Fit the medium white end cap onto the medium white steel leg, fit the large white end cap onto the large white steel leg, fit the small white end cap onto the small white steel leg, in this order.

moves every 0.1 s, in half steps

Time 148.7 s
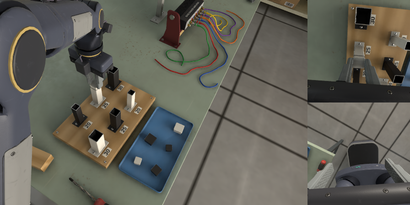C554 R536569202500600500509500400110e497524135 L468629356500600500588501452024e463534286

L499516498
L499518498
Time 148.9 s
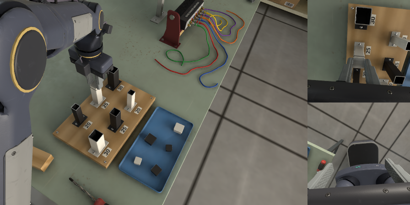C554 R536569202500600500509500400110e497524136 L468630356500600500588500452024e464534286

L499520498
L499520498
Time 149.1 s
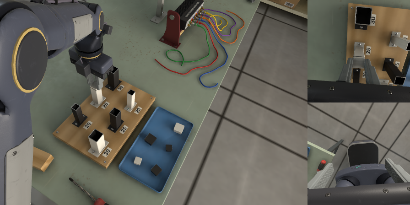C554 R536569202500600500509500400110e497524136 L468630356500600500588500452024e464535287

hold
L499514496
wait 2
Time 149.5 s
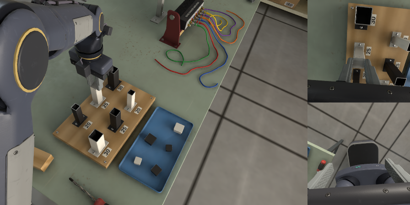C554 R536569202500600500509500400110e497524136 L468631356500600500588500452024e464535287

L499506496
L499502496
